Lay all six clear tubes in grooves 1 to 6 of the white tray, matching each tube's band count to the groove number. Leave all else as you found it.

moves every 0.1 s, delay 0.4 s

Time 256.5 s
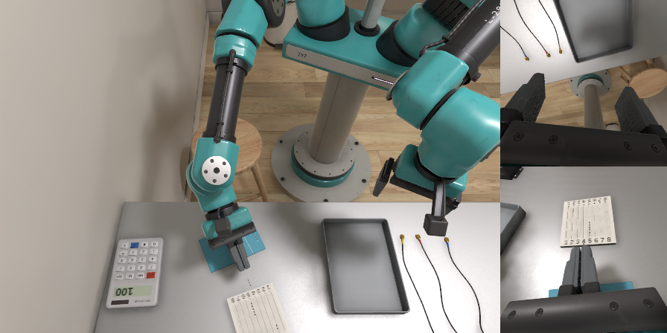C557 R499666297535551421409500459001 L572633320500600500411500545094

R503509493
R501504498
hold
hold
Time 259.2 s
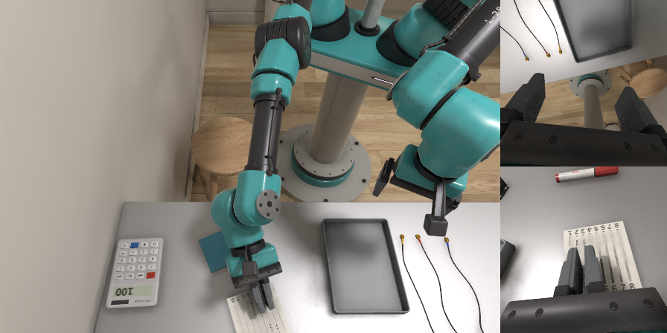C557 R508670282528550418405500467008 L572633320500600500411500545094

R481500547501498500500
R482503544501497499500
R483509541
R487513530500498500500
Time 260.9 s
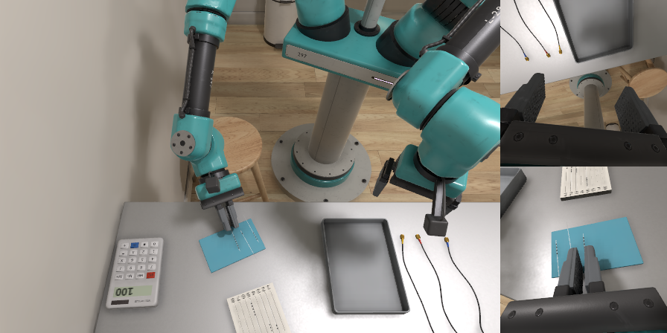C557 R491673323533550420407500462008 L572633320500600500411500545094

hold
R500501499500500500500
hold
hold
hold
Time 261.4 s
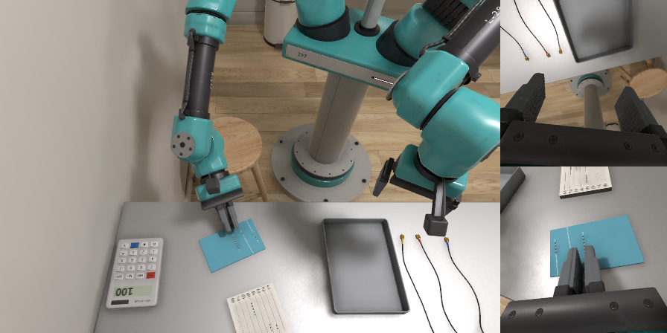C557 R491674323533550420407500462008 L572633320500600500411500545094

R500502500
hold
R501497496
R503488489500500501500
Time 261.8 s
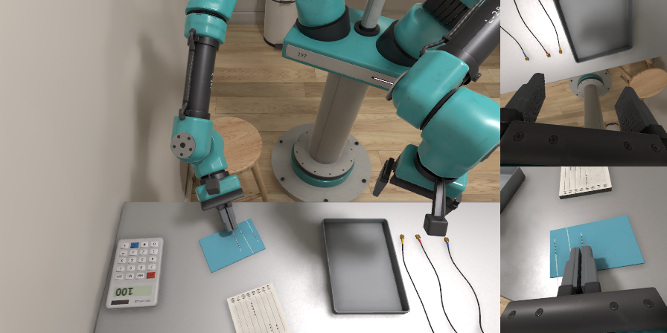C557 R491673323533550420407500462000 L572633320500600500411500545094

R505483477499501502500
R508486464499501502500
R511492455499501503500
R511495454499502503500
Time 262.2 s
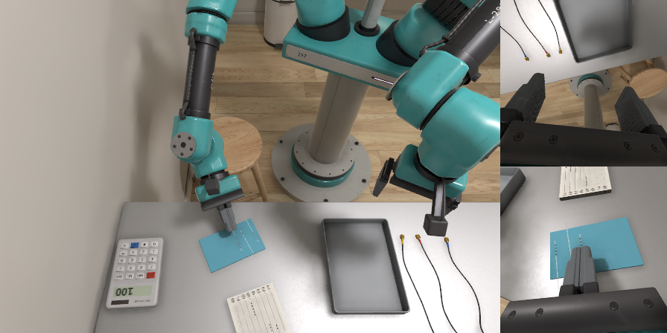C557 R491672321533550420407500462000 L572633320500600500411500545094

R510496455499502503500
R511497454498502503500
R510500456498502503500
R509505461499502503500
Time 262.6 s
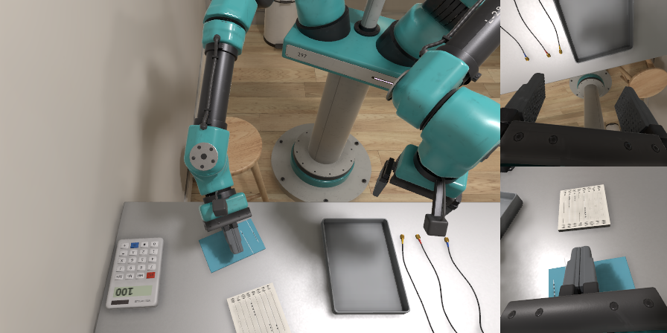C557 R495667305530550419407496463000 L572633320500600500411500545094

R507509469499502503500
R504511481
R502510490
R500505496
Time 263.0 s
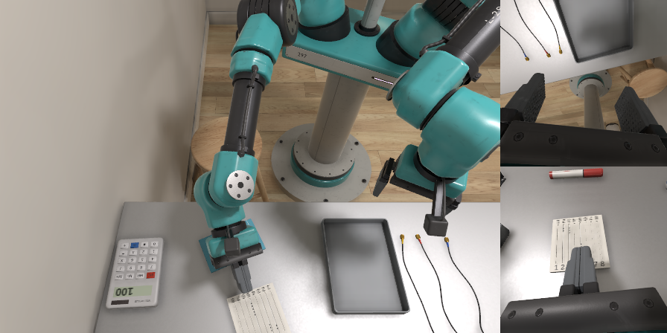C557 R499666286526550417407491465000 L572633320500600500411500545094

hold
hold
R498494507500500499509
R496488517
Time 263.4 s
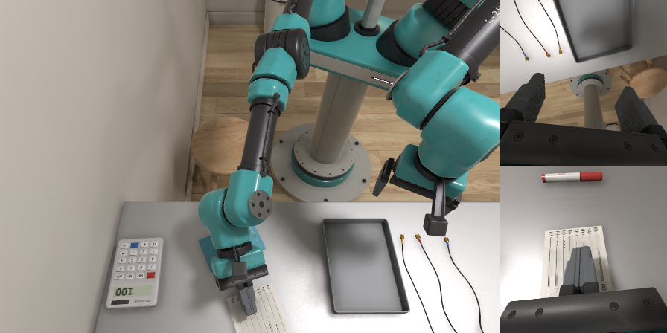C557 R501670279524550417406489466000 L572633320500600500411500545094

R493488529500499499500
R493495538501497498500
R491499543502497497500
R490501547502497496500
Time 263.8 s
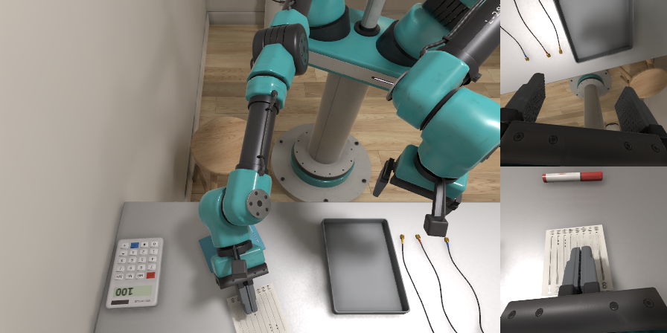C557 R500668281524550417406490467005 L572633320500600500411500545094

R490502547502497496500
R490502547502497497500
R491505543502497497500
R491510539501497497500
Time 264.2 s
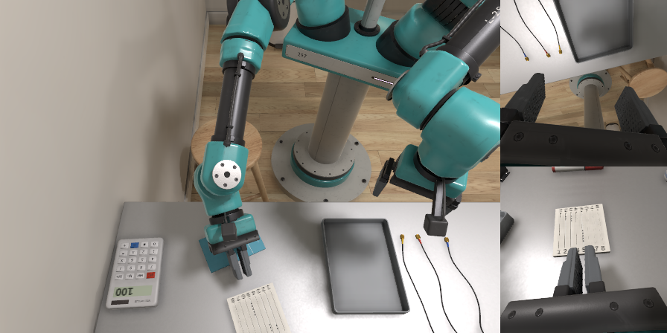C557 R497667298528550418407493464008 L572633320500600500411500545094

R494512527501497498500
R497510514
R500507505
hold
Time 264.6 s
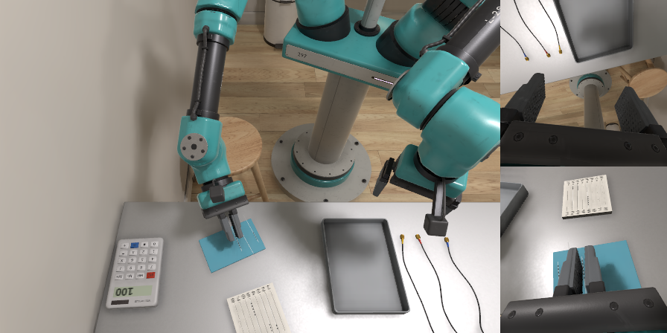C557 R493668317533550420408498461008 L572633320500600500411500545094

hold
R500504500
R500508500
hold
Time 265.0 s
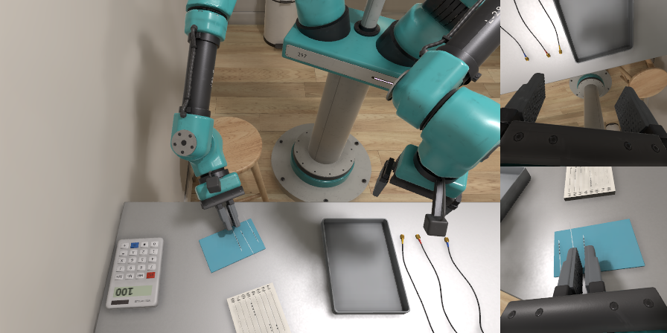C557 R491672323535550421409499459008 L572633320500600500411500545094

R500502500
hold
hold
R500501500500500500497
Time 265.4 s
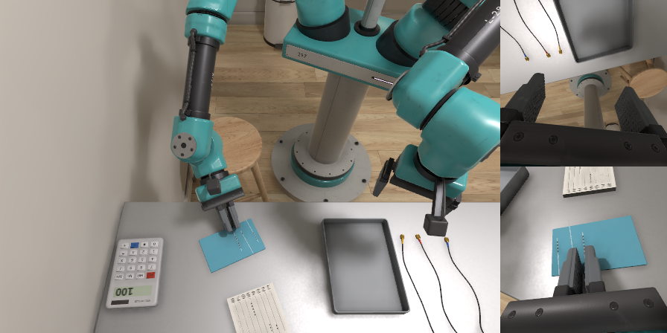C557 R491674323535550421409500459008 L572633320500600500411500545094

hold
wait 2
R500502500500500500497
hold
hold
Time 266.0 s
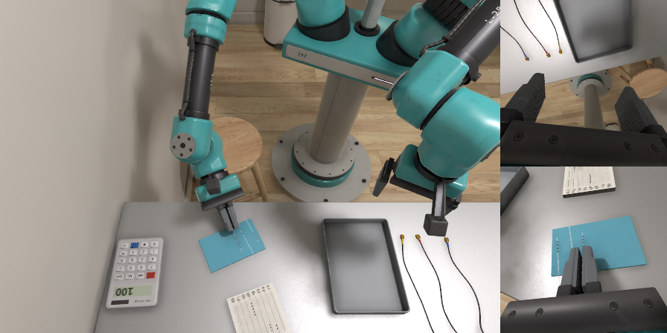C557 R491674323535550421409500459002 L572633320500600500411500545094

R502492492
R504484483500501501500
R507484470500502502500
R508490460499503503500
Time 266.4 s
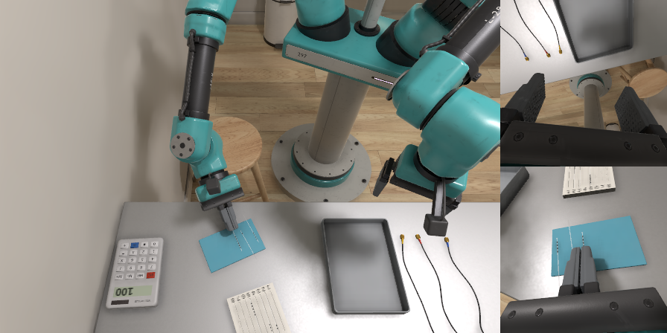C557 R491674323535550421409500459000 L572633320500600500411500545094

R511494454499503503500
R508496463499502503500
R504498483
hold
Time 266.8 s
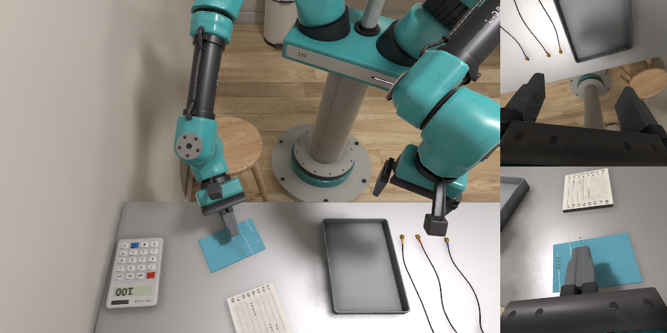C557 R493669315533550420408499461000 L572633320500600500411500545094

R500500500
R500500500500500500510
R499501504501498500509
R497502509502496500500
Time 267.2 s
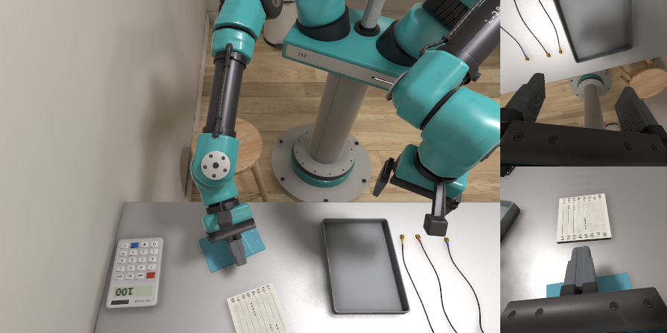C557 R496667301530551419407495463000 L572633320500600500411500545094

R494505517503492500500
R492508526504489500500
R491509530505487499500
R491509529505486499500
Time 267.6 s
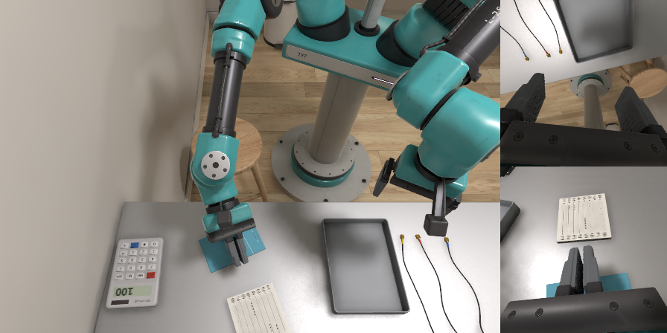C557 R496667302531551420408495462009 L572633320500600500411500545094

R493509521504490500500
R497505511502495500500
R500502503
hold
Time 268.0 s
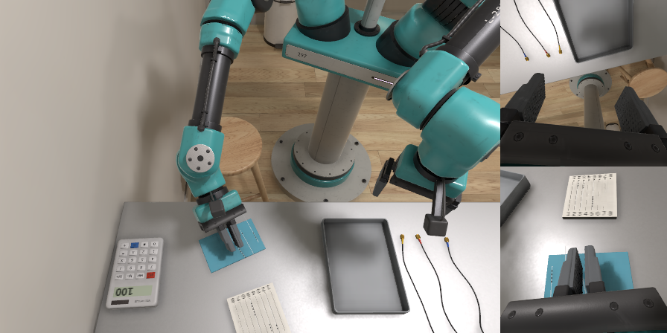C557 R493670312542555428414498448008 L572633320500600500411500545094

hold
R500504500
R500507500
hold
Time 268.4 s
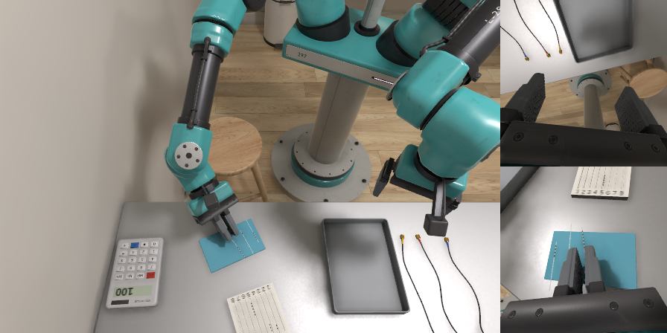C557 R491672318549557434420500440008 L572633320500600500411500545094

R500501500
hold
hold
R500501500500500500497
